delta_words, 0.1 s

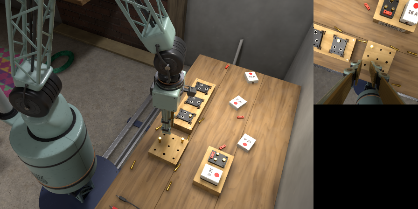R 44 787 582, 2 100 2, -29 2 -96, 27. Base. Camera 886, 0 75 66, 100 0 0

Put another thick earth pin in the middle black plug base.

R left 24 down 5 near 21 tipnear 1 ccw 3 tipleft 1
